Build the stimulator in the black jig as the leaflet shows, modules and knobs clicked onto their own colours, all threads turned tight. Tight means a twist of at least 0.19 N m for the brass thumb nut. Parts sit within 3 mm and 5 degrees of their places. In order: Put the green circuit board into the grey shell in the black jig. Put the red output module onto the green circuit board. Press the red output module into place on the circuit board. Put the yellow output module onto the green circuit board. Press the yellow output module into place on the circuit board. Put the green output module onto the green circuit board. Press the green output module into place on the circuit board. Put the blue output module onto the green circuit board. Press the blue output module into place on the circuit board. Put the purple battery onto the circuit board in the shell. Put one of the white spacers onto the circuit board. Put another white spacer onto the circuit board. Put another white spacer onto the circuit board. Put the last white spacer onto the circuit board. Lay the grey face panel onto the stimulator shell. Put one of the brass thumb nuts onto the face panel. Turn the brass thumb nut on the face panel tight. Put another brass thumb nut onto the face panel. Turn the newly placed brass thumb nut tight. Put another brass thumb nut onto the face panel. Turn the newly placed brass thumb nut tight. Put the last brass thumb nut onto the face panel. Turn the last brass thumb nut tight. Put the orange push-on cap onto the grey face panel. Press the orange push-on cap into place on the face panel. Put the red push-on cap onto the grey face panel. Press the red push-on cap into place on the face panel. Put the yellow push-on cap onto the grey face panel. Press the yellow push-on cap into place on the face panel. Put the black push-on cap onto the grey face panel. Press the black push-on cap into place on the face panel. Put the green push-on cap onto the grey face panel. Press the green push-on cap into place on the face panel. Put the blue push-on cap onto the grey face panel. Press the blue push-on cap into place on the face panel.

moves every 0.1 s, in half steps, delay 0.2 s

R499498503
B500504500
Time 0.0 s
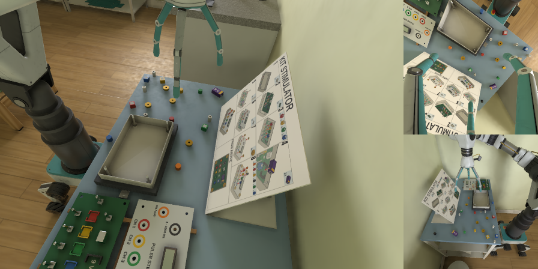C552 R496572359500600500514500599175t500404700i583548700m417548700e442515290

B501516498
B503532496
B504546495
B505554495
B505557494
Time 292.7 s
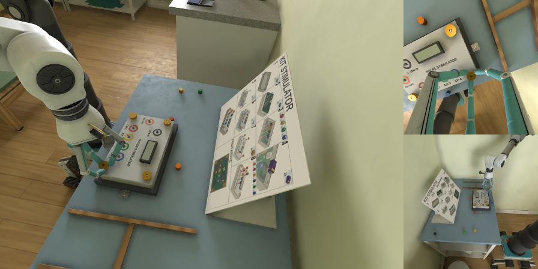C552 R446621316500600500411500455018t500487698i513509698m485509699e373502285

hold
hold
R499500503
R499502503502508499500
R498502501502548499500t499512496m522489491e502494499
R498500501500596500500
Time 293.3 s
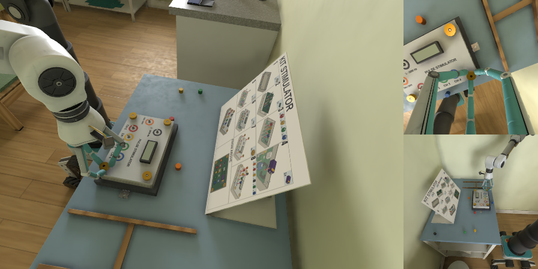C552 R446622316500600500410500456018t500487698i513509698m485509699e374503285

R499498498500634500500
R497498499498650501500
R497498499498654501500
R497496499498656501500
R496498500499656498500
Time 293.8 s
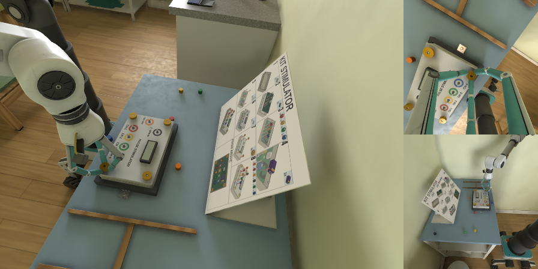C552 R446622316500600500408500539018t500487698i513508698m486510699e373503285

R496496500499656498500
R494496501499656498500e493498499
R495498503500656500500t499512496i479492492m521486490
R495498503500656500500
R496496505500658500500
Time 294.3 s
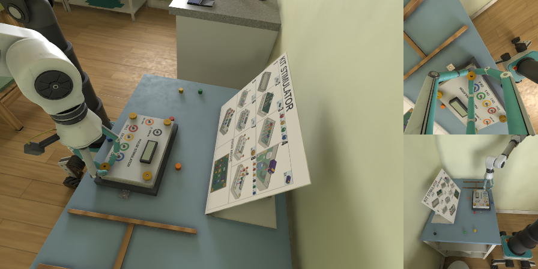C552 R445622316500600500493500600018t500487698i513508698m486510699e372503285

R496496505500658500500
R496498505500658500500
R497498506500656500500
R498496505500656500500e502498499
R498496505500656500500
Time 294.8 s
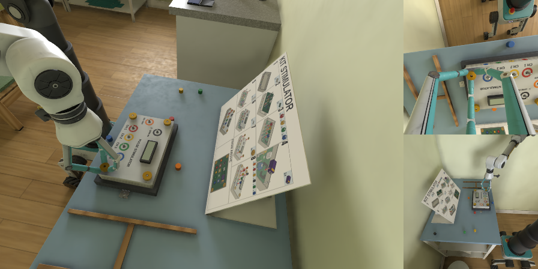C552 R445622316500600500587500550018t500487698i513508699m486509699e371504285

R498496505500656500500
R500498504500656500500
R500498504500656500500t499511496i479493492m521487491
R500496504500658500500
R500496504500658500500
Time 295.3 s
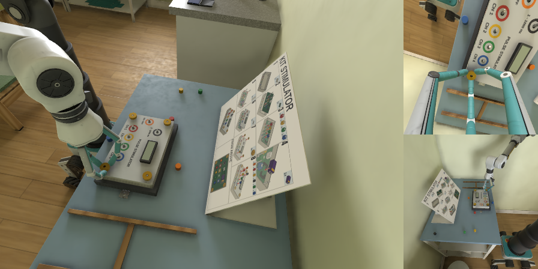C552 R445622317500600500583500445018t500487698i513508699m486509698e372504285

R501496502500656500500e500500500
R501498502500656500500
R501496502500656500500
R501496502500650500500t499509498i485495495m516490494
R498496501500612500500t500503499i495498498m506497498
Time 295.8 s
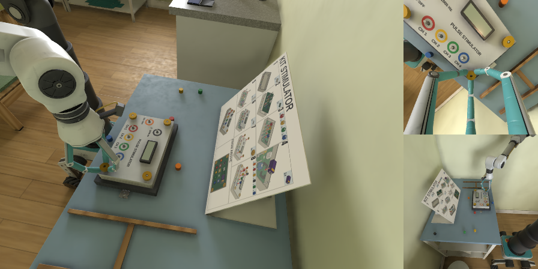C552 R446623317500600500487500401018t500486698i513508698m486509699e372505285

R497496499500560500500t500499500i501500500m500501500
R496496500499484498500t500499500i501501500m499501500
R496496500499420498500t500498500i501502500m498500500
R496496500500378500500t500498500i501502500m498501500e502492499
R496496502500360500500t500497499i503502500m497502500
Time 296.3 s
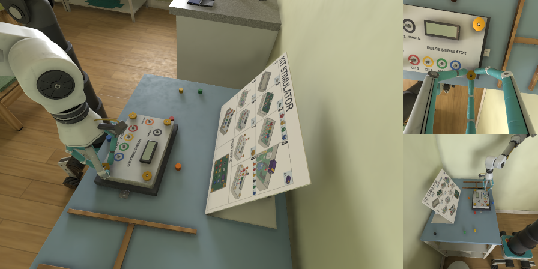C552 R446622317500600501458501409023t500483699i515509699m484510699e371505285

R499496503500356500500t500497499m498501500
R499498503500354500500t500497500
R499498503500354500500t500497501i502501500m499500500
R499498503500354500500
R499498503500354500500i502500501
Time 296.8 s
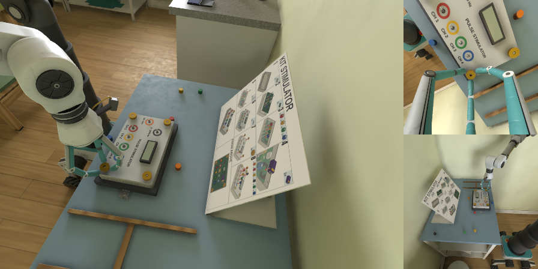C552 R445622316500600500555501416030t500479699i518511699m481511699e372504285

R499498503500352500500t500499500m499500500e499494498
R498498501500352500500
R499496503500354500500
R497496504500354500500
R497496504500354500500
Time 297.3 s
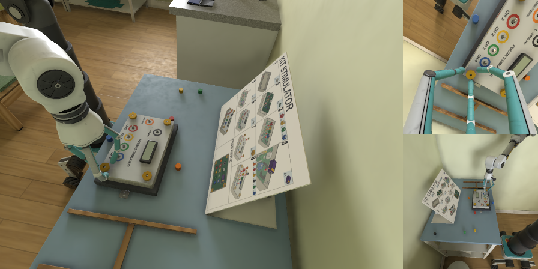C552 R445622316500600500600500505033t500477699i520511700m480511699e372504285

R496498502500354500500
R498498501500354500500e502494499
R499498503500354500500
R499496503500352500500
R499498503500352500500
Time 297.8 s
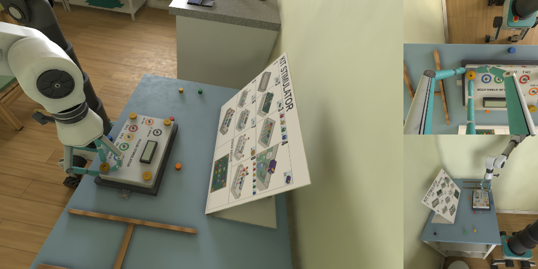C552 R445622316500600500546500589033t500477699i520511700m480511699e373503285

R499498503500354500500
R499498503500354500500
R499498503500354500500e499492498
R497498504500354500500
R499496503502354499500
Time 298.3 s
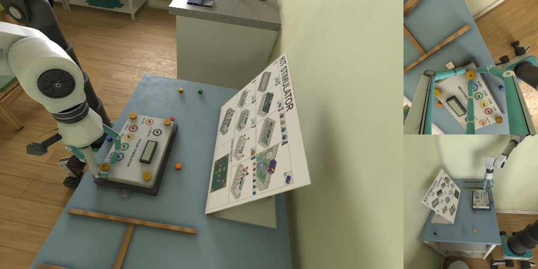C552 R445622316500600500446500584033t500477699i520511700m480511699e373503285

R499496503502354499500
R498498501500354500500t500502501i497499500m502499501
R496498502499354498500t500504501i495497500m503498501
R496500502499360498500t500505500m504498500
R499498503500398500500t500506500i495497500m505497500
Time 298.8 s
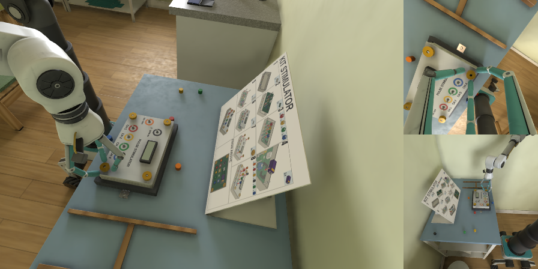C552 R445622316500600500400500496029t500479700i518510700m481510700e373503285

R499498503t500503499i497499499m503498499
Rt500508498i491495497m509495497
Rt500513495i484490493m516491493
Rt500516494i480488491m521489491
Rm520490492
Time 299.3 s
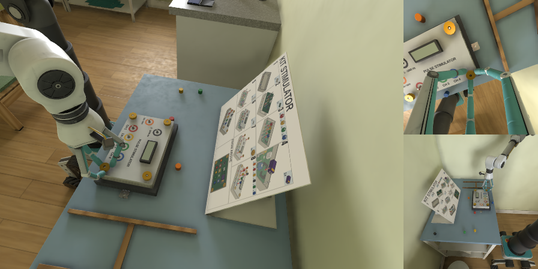C552 R445623316500600500411500454019t500484699i513508699m485508699e373503285

R498496501500526500500i481488492e502494499
R498496501500574500500
R498496501500618500500
R498496501500644500500
R496496502500652500500
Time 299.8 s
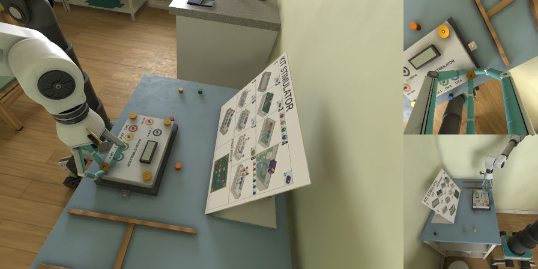C552 R445623316500600500401500484018t500485699i513508699m486508699e373502285

R497496504498656501500
R497496504498656501500
R499496503498658501500e502496499
R499496503499658498500
R499496503499658498500
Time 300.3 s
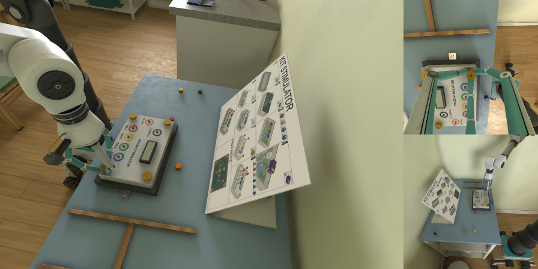C552 R445623316500600500441500580018t500485699i514508699m486508699e373503285

R499496503500656500500
R499496503500656500500
R499496503500656500500
R497496504500658500500
R499496503500658500500
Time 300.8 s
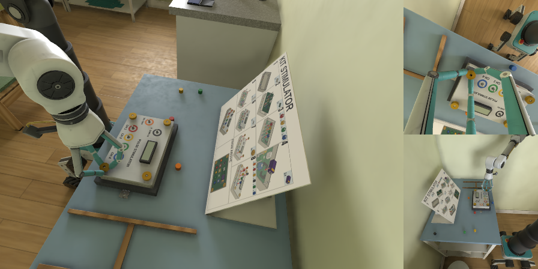C552 R445623316500600500546500589018t500485699i514507699m487508698e372504285

R499496503500658500500i479489491m518491493e500500500
R499496503500656500500
R499496503498656501500
R499496503500656500500
R499496503500658500500
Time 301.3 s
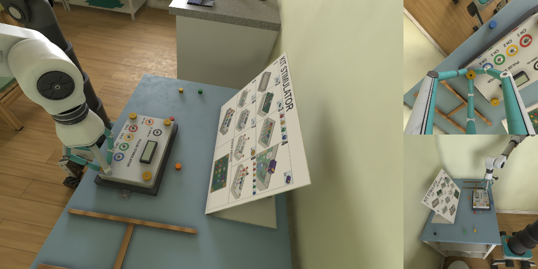C552 R445623316500600500600500498018t500484699i514507699m487508698e372504285

R499496503500658500500
R499496503498658501500e502496499
R499496503498658501500
R499496503498658501500
R499496503499656498500
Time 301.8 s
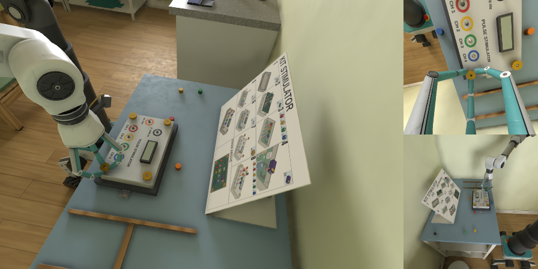C552 R445623316499600500541500409018t500485699i514507699m487508699e372504285

R499496503499656498500
R498496501500632500500t500507498i489494496m509495497
R498496501500590500500t500499500i500500501m500500501
R498496501500522500500i501500500m499500500
R498496501500450500500t500499500i501501500m499501500
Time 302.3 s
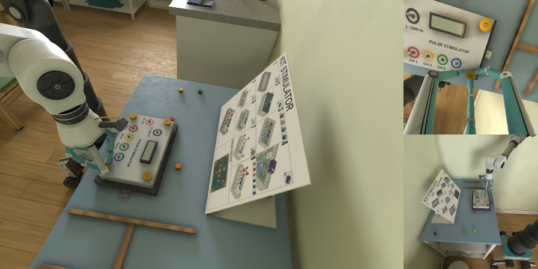C552 R445623316500600500447500415020t500483699i514507699m486508699e372505285

R498496501500396500500t500499500i502501499m499501499
R498496501500368500500t500498499i502502499m498501499e502494499
R497496504500358500500t500496500i503502500m497502499
R497496504500354500500t500497500
R497498504500352500500i503502501m498501501
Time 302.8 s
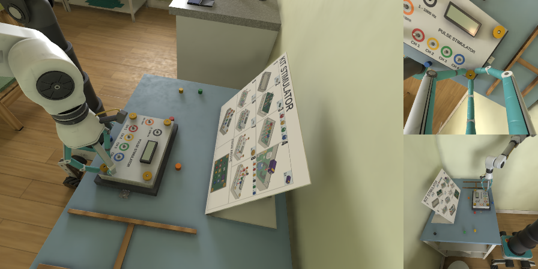C552 R446622316500600500506500400027t500480698i517509699m483510698e372504285

R499498503500352500500t500499500m498501501
R499498503500354500500t500499501
R499498503500354500500t500499501e502494499
R497498504500354500500
R499496503500354500500t500499500
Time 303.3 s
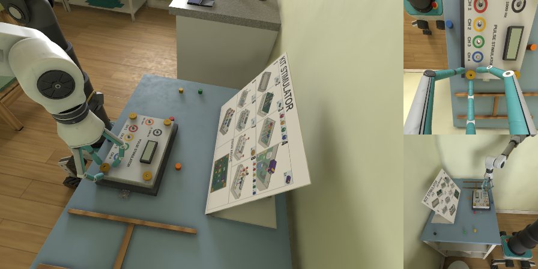C552 R445622316500600500589500455033t500477700i520511700m480512699e372504285

R497498504500354500500
R499496503500354500500
R498498501500354500500
R498498501500354500500e502494499
R498498501500354500500
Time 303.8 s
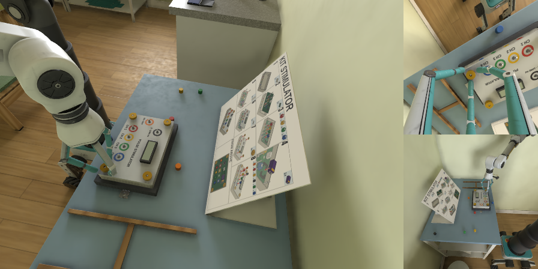C552 R446622316500600500584500554034t500476700i520511700m480512699e372504285

R499496503500352500500
R499496503500352500500
R497498504500352500500
R497498504500354500500
R497498504500354500500
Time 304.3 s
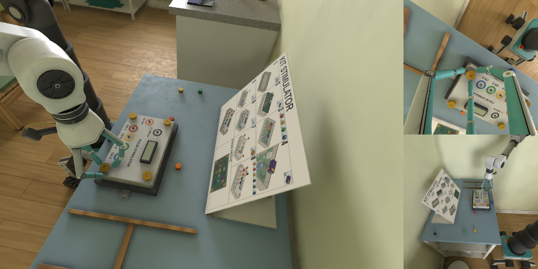C552 R445622316500600500495500600034t500476700i520511700m480512699e373503285

R499498503500354500500e502494499
R499498503500354500500
R499496503500354500500
R498496501500354500500
R498498501500354500500t500505500i495498500m504497500
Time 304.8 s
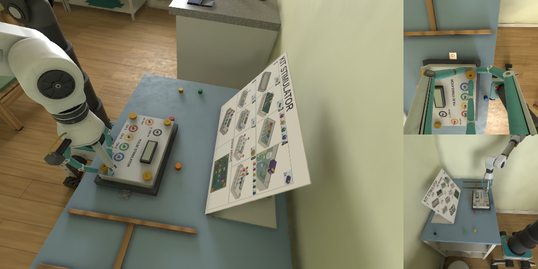C552 R445622316500600500411500546034t500476700i520511700m480512699e373503285

R498498501502354499500
R499500503502378499500t500505500i495497500e502494499
R497498504500422500500t500505500i496497500m504498500
R499498503t500503499i496497499m503498499
Rt500509497i489494496m511494496
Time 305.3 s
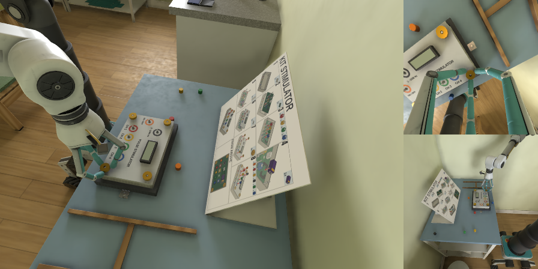C552 R445623316500600500409500458023t500482700i515509700m484509699e373502285

Rt500511496i485491494m515492494
hold
R499496503499508498500t500511496i486491494m515493495
R497496504499550498500m515492495
R497496504500596500500i485490494
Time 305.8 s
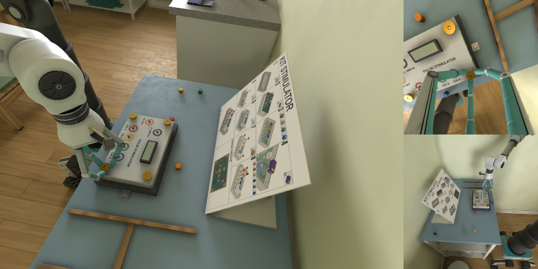C552 R445623316500600500411500454019t500484699i513508699m485508699e374502285

R498496501500634500500i484490493m515491494
R498496501500650500500t500512496i483491493
R498496501500654500500i482491493m515491494
R498496501500656500500m516491494
R498498501500656500500e497498499
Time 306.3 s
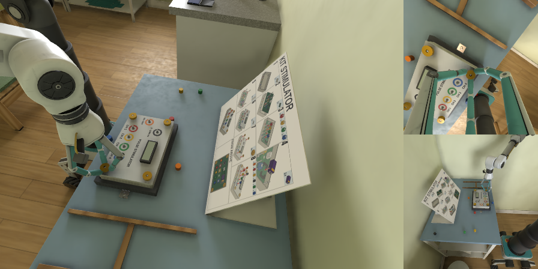C552 R445623316500600500407500537019t500484698i514507699m486508699e373503285

R498496501500658500500t500513496i481490492m517491493
R499496503498658501500
R497496504498658501500m518490493
R497496504498656501500t500514495i479489491m519490492
R497496504500656500500
